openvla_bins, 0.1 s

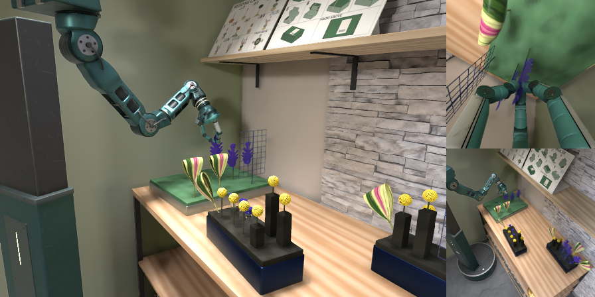R -30 -36 1331, 28 89 37, -57 -15 80, 1, tips 0 -11 153, 7 4 152, -7 4 153. Base. Camera 489, 1 -98 -21

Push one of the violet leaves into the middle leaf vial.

128 125 127 128 128 128 0 128 128 128 128 128 128 128 128 128 128 128 128
